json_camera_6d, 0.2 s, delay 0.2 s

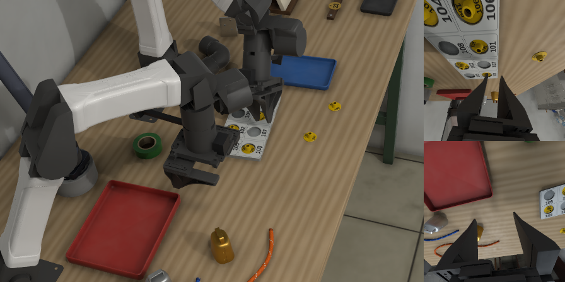R -52 53 1333, 8 68 73, 38 -70 61, 75. L 109 -51 1489, -3 96 27, 85 17 -50, 25. Camera 1083, -12 -70 -71
{"right": {"position": [-0.052, 0.053, 1.333], "rotation": [-0.923, -0.229, 0.311, 0.378, -0.700, 0.606], "gripper": 0.075}, "left": {"position": [0.109, -0.051, 1.489], "rotation": [0.529, -0.213, 0.822, 0.848, 0.171, -0.502], "gripper": 0.025}}

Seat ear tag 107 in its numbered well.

{"right": {"position": [-0.052, 0.052, 1.333], "rotation": [-0.923, -0.228, 0.311, 0.377, -0.701, 0.606], "gripper": 0.075}, "left": {"position": [0.162, -0.045, 1.479], "rotation": [0.441, -0.232, 0.867, 0.897, 0.158, -0.413], "gripper": 0.025}}
